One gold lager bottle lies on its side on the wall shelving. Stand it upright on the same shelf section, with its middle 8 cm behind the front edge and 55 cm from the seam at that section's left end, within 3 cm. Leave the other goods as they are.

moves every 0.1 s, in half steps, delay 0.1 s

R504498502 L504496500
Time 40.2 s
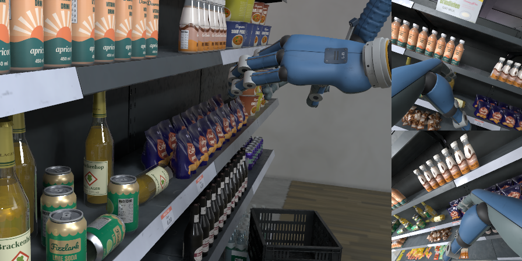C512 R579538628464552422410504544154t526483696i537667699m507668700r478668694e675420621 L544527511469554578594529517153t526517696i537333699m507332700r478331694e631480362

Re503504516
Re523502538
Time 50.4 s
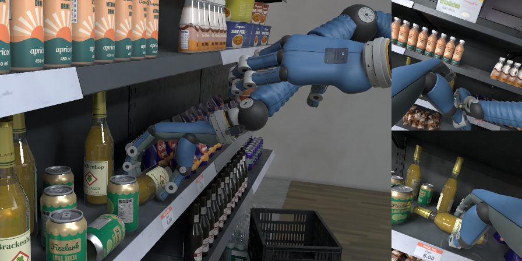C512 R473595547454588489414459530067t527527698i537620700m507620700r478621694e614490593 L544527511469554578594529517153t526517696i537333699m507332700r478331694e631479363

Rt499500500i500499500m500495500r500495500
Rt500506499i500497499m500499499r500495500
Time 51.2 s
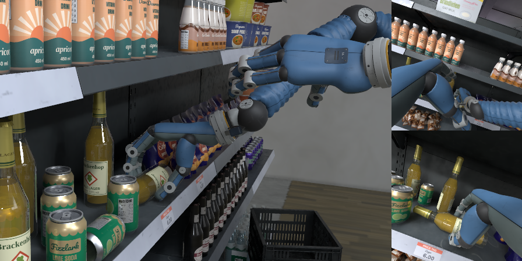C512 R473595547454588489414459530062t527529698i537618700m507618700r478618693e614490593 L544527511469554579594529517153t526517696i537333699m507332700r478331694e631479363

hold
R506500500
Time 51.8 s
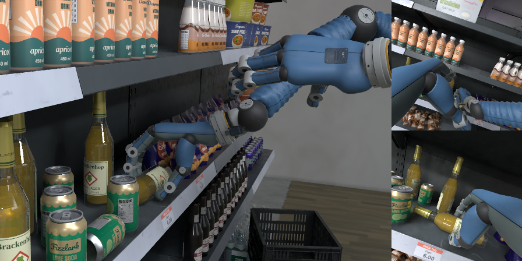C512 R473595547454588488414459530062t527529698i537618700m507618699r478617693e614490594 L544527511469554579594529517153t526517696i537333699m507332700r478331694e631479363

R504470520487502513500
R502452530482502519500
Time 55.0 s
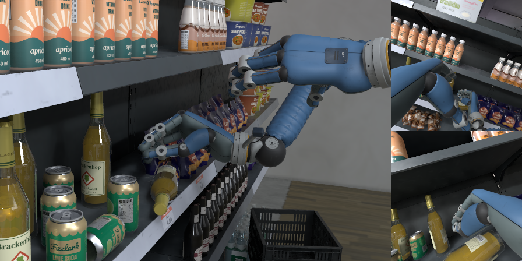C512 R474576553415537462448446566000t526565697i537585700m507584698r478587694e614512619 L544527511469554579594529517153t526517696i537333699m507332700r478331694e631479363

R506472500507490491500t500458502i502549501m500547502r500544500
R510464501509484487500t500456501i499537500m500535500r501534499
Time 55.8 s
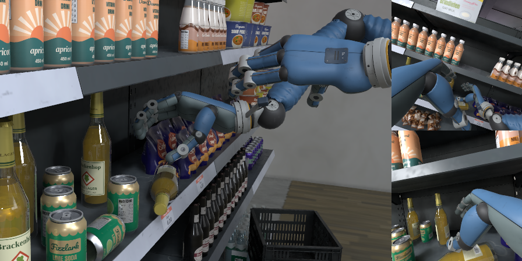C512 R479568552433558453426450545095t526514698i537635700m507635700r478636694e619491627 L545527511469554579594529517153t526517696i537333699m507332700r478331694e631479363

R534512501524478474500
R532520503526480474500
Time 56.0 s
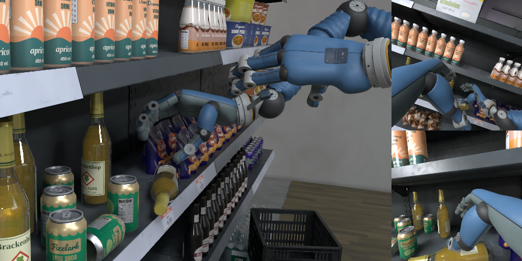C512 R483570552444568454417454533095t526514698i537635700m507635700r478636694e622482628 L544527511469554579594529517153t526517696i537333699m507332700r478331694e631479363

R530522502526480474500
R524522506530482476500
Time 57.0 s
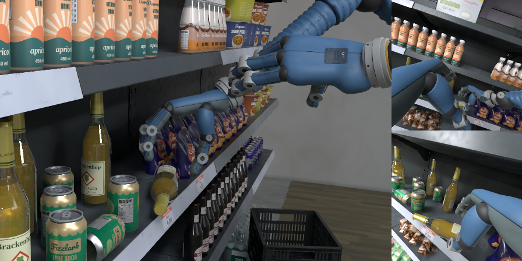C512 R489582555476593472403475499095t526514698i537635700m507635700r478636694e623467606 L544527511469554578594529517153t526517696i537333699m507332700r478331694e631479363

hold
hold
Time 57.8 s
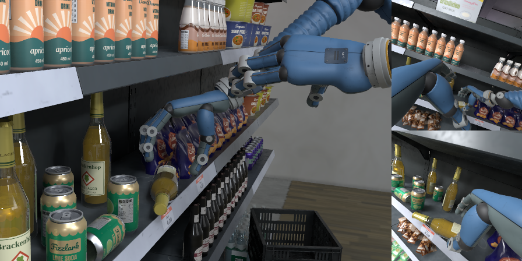C512 R489583555475593474403474499095t526514698i537635700m507635700r478636694e623467604 L544527511469554579594529517153t526517696i537333699m507332700r478331694e631479363

R493536493
R491542489502502500500
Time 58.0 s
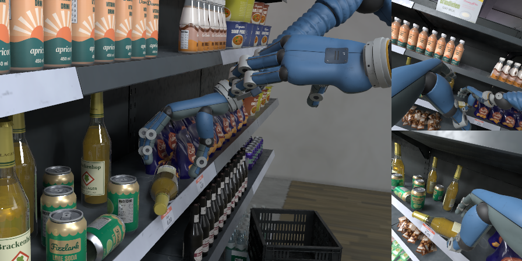C512 R488585554475593474403474499095t526514698i537635700m507635700r478636694e623468604 L545527511469554578594529517153t526517696i537333699m507332700r478331694e631479363

R491542489
R493536489
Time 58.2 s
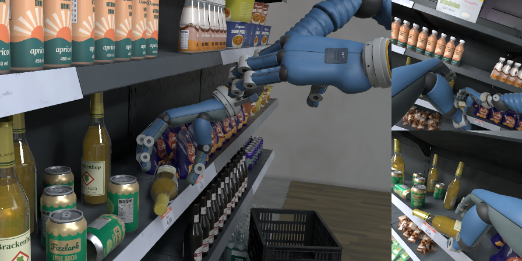C512 R487590553476594474403475500095t526514698i537635700m507635700r478636694e620473601 L544527511469554578594529517153t526517696i537333699m507332700r478331694e631479363

R495532492
R496526496
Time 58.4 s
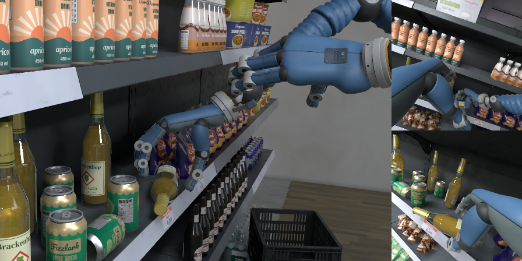C512 R486593552476594475403475500095t526514698i537635700m507635700r478636694e619475600 L544527511469554578594529517153t526517696i537333699m507332700r478331694e631479363

R498520498
R500514498
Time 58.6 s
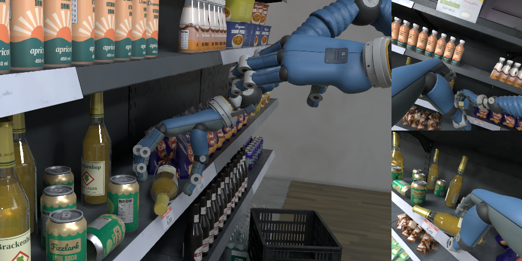C512 R485595552476594475403475500095t526514698i537635700m507635700r478636694e618478600 L544527511469554578594529517153t526517696i537333699m507332700r478331694e631479363

R502508498
hold
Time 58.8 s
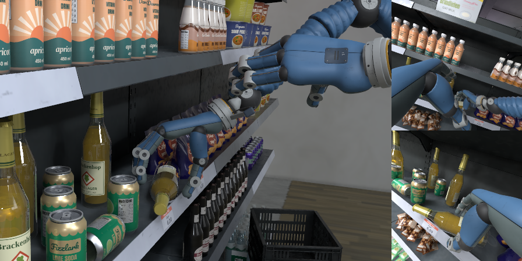C512 R485597551475594475403475500095t526514698i537635700m507635700r478636694e618479600 L544527511469554578594529517153t526517696i537333699m507332700r478331694e631479363

hold
hold
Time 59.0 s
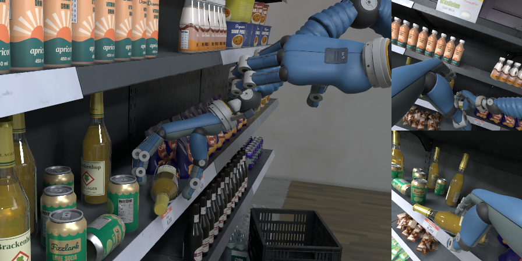C512 R485597551475594475403474500095t526514698i537635700m507635700r478636694e618479600 L544527511469554578594529517153t526517696i537333699m507332700r478331694e631479363

hold
hold
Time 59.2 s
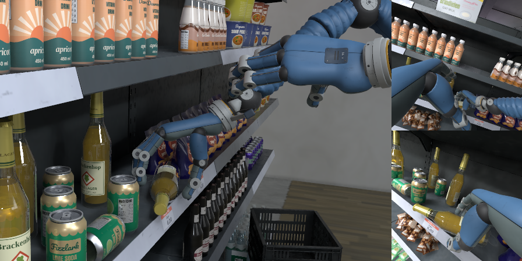C512 R485597551475594475403474500095t526514698i537635700m507635700r478636694e618479600 L544527511469554579594529517153t526517696i537333699m507332700r478331694e631479363

hold
R502496502
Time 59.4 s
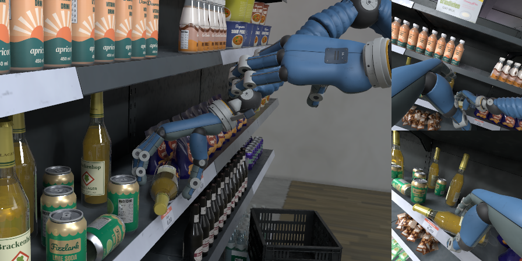C512 R485597551475594475403474500095t526514698i537635700m507635700r478636694e618479600 L544527511469554579594529517153t526517696i537333699m507332700r478331694e631479363

hold
R502496502
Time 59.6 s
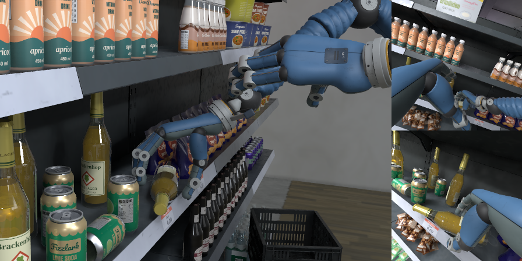C512 R485597551475594475403474500095t526514698i537635700m507635700r478636694e618479599 L544527511469554579594529517153t526517696i537333699m507332700r478331694e631479363

hold
hold
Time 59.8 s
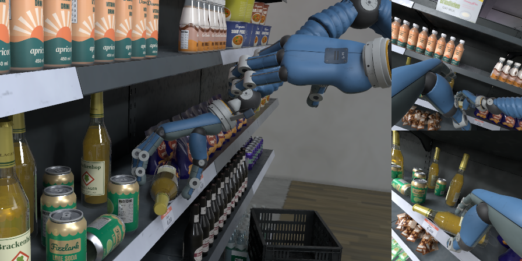C512 R485597551475594475403474500095t526514698i537635700m507635700r478636694e618479599 L544527511469554579594529517153t526517696i537333699m507332700r478331694e631479363

Rt500507500i500495500m500495500r500495500
hold
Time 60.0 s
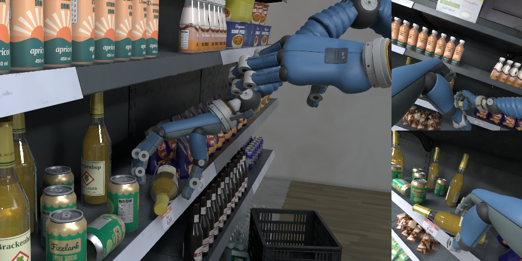C512 R484597551475594475403474500095t526514698i537635700m507635700r478636694e618479599 L544527511469554579594529517153t526517696i537333699m507332700r478331694e631479363

Ri500495500m500495500r500495500
Rt500504500i500495500m500495500r500495500
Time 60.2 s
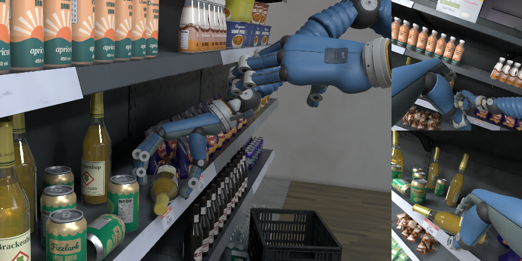C512 R485597551475594475403474500084t526521698i537631700m507630700r478631694e618479599 L544527511469554579594529517153t526517696i537333699m507332700r478331694e631479363

Rt500504500i500495500m500495500r500495500
Ri500495500m500495499r500495500
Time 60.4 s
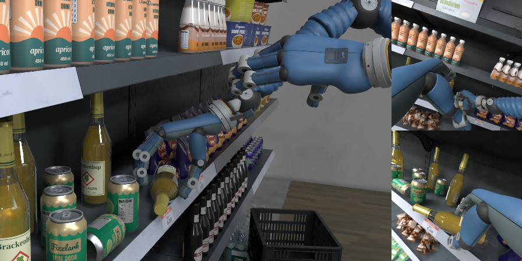C512 R485597551475594475403474500080t526522698i537628700m507628700r478629694e618479599 L544527511469554579594529517153t526517696i537333699m507332700r478331694e631479363

Rt500504500i500495500m500495499r500495500
Ri500495500m500495500r500495500
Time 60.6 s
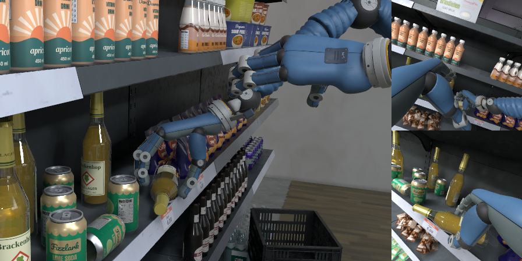C512 R485597551475594475403474500075t526524698i537625700m507625699r478626694e618479599 L544527511469554579594529517153t526517696i537333699m507332700r478331694e631479363

Rt500503500i500495500r500495500
Rt500503500i500495500m500496500r500495500
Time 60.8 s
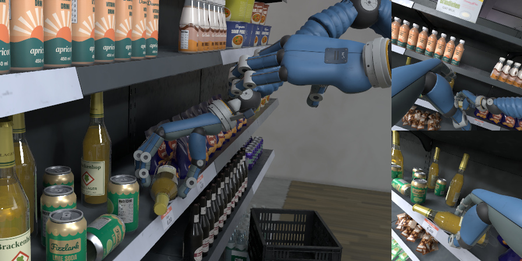C512 R485597551475594475403474500070t527526698i537621700m507621699r478622694e618479599 L544527511469554579594529517153t526517696i537333699m507332700r478331694e631479363

Rt500499500i500495500m500495500r500495500
Ri500495500m500495500r500495500
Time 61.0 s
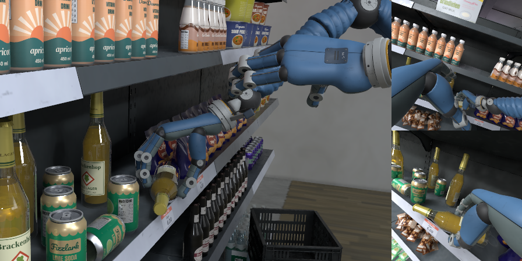C512 R485597551475594475403474500067t527527698i537619700m507620699r478620694e618479599 L544527511469554579594529517153t526517696i537333699m507332700r478331694e631479363

Ri500501500m500496500r500494500
Rt500505500i500498500m500499500
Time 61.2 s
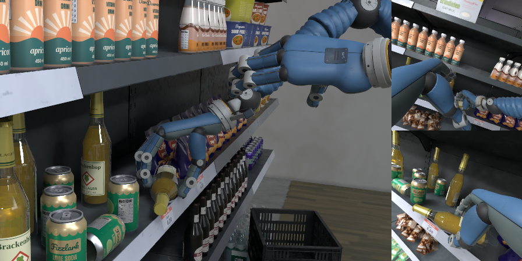C512 R484597551475593475403474500067t526525698i537618700m507617700r478616694e618479599 L544527511469554579594529517153t526517696i537333699m507332700r478331694e631479363

Rt501516499i500493499m500497499
Rt502526496i500486497m500494498r500496499
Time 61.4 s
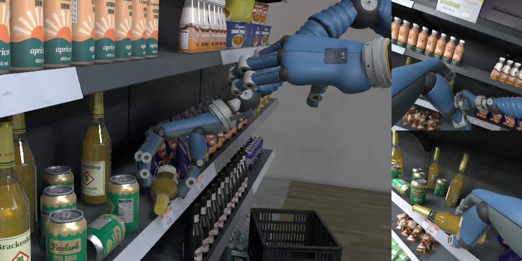C512 R484597551475594475403474500065t526526698i537618700m507617700r478615694e618479599 L544527511469554579594529517153t526517696i537333699m507332700r478331694e631479363

Rt502528495i499485497m500493498r500495499
Rt502529495i499483497m500491498
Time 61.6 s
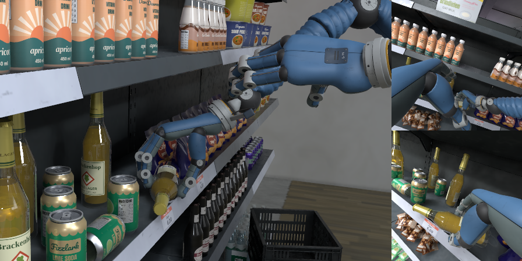C512 R485597551475594475403474500062t527528698i537617699m507616699r478614694e618479599 L544527511469554579594529517153t526517696i537333699m507332700r478331694e631479363

hold
Rm501491498
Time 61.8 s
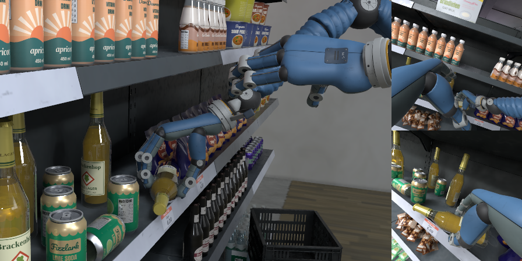C512 R485597551475594475403474500062t527528698i537617700m507615699r478614694e618479600 L544527511469554579594529517153t526517696i537333699m507332700r478331694e631479363

Rt501529495r501495499
hold
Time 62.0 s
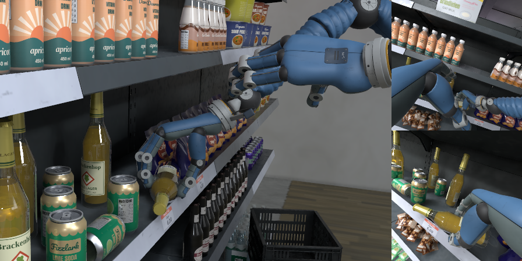C512 R485597551475594475403474500062t527528698i537617700m507615699r478614694e618479600 L544527511469554579594529517153t526517696i537333699m507332700r478331694e631479363

hold
R504492502496500504500
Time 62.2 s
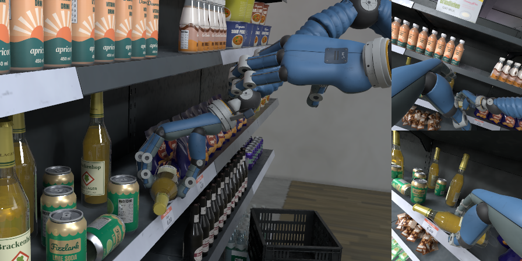C512 R485597551475593475403474500062t527528698i537616700m507615699r478613694e618479600 L544527511469554579594529517153t526517696i537333699m507332700r478331694e631479363

R504484502492500505500
R504472504485502513500
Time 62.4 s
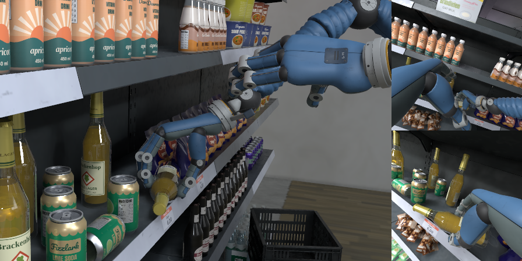C512 R485597551474593473404473500062t527528698i537616700m507615699r478613694e618480602 L544527511469554579594529517153t526517696i537333699m507332700r478331694e631479363

R504456504478502518500
R504444506472504524500
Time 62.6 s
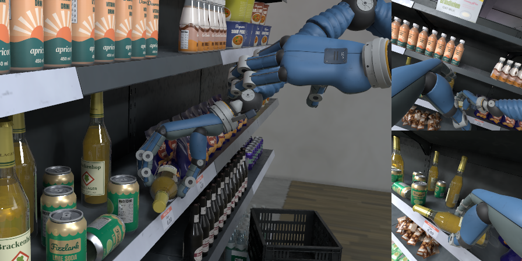C512 R484595550471591470405470502062t527527698i537616700m507615699r478613694e618480605 L544527511469554579594529517153t526517696i537333699m507332700r478331694e631479363

R506434506468502526500
R504438506464504527500
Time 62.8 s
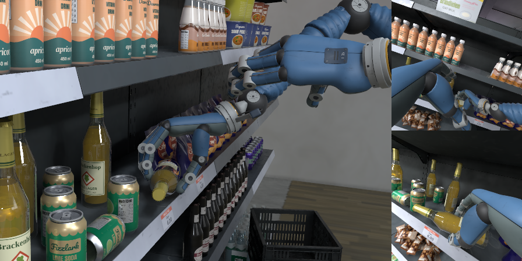C512 R484590550462585463408461507062t527527698i537616700m507615699r478613694e619485621 L545527511469554579594529517153t526517696i537333699m507332700r478331694e631479363

R502446504462504527500e512630625
R498458504462506527500
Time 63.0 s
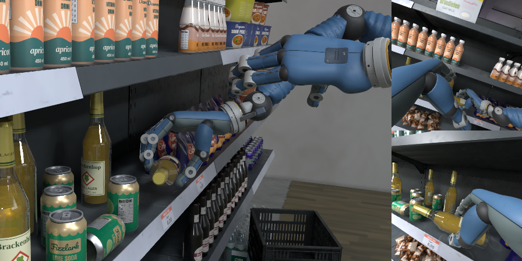C512 R484585550455577455411455512062t527527698i537616700m507614699r478613694e620492632 L545527511469554579594529517153t526517696i537333699m507332700r478331694e631479362

R498466504462508529500
R498470504460510529500
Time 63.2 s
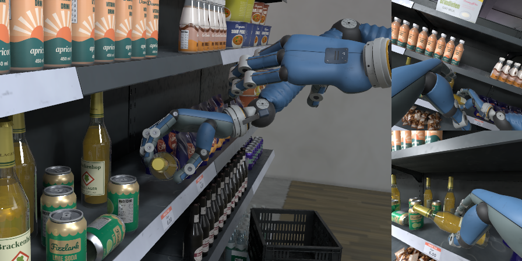C512 R483582550448568449416450519062t527527698i537615700m507614699r478613694e622503640 L544527511469554579594529517153t526517696i537333699m507332700r478331694e631480362

R502474500460510529500
R502476500460512527500
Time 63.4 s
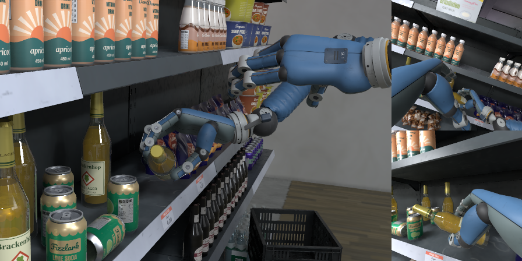C512 R482580549441558444421446528062t526527698i537615700m507614699r478613694e623515644 L544527511469554579594529517153t526517696i537333699m507332700r478331694e631480362

R502476500462514527500
R502478498462516525500
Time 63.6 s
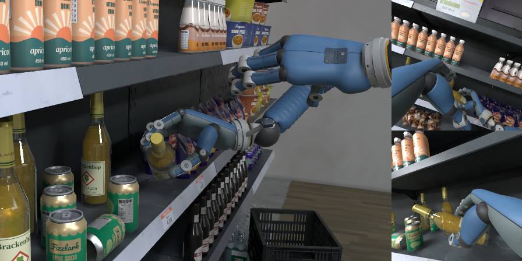C512 R482578549434547441426444537062t526527698i537615700m507614699r478613694e624525646 L544527511469554579594529517153t526517696i537333699m507332700r478331694e631480362

R502482498464516525500
R502486498464518523500
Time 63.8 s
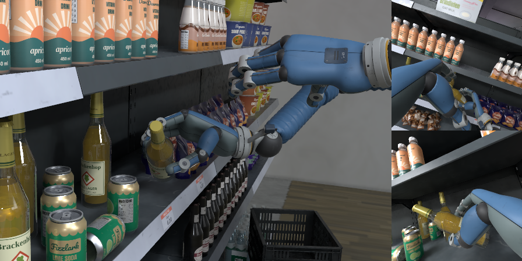C512 R481576549428535440433443547062t526527698i537615700m507614699r478613694e624533644 L544527511469554579594529517153t526517696i537333699m507332700r478331694e631480362

R502488500464518523500t502531494m500494498r500496499e494598445
R500490502464520521500e495594437
